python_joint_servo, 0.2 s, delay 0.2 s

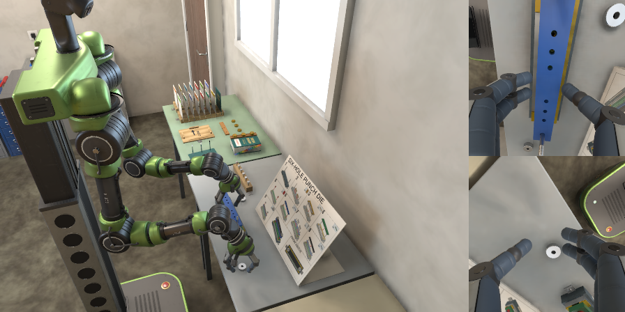R joints 19 -12 119 -9 -67 -167, 422 -357 891, 0 0 -100, -85 52 0, 38, tips 0 -28 145, 12 27 146, -12 27 146. L joints -39 8 99 -23 -77 -142, 479 -49 904, -4 0 -100, 100 0 -4, 37, tips 0 28 145, 12 -27 146, -12 -27 146. Torso joints 688. Base. Camera 167 -1119 1935, 25 78 -57, 95 -32 -2
right.servo_j([0.336, -0.212, 2.069, -0.152, -1.173, -2.918])
right.gripper.move(0.038)
right.move_thumb(0.000, -0.028, 0.145)
right.move_index(0.012, 0.027, 0.146)
right.move_middle(-0.012, 0.027, 0.146)
left.servo_j([-0.675, 0.146, 1.728, -0.401, -1.348, -2.484])
left.gripper.move(0.037)
left.move_thumb(0.000, 0.028, 0.145)
left.move_index(0.012, -0.027, 0.146)
left.move_middle(-0.012, -0.027, 0.146)
torso.move(0.688)
base.move(0.000, 0.000, 0.000)

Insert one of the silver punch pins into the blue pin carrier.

right.servo_j([0.336, -0.212, 2.069, -0.152, -1.174, -2.918])
left.servo_j([-0.644, 0.160, 1.787, -0.388, -1.395, -2.534])
left.gripper.move(0.045)
left.move_thumb(0.000, 0.032, 0.145)
left.move_index(0.012, -0.031, 0.147)
left.move_middle(-0.012, -0.031, 0.147)
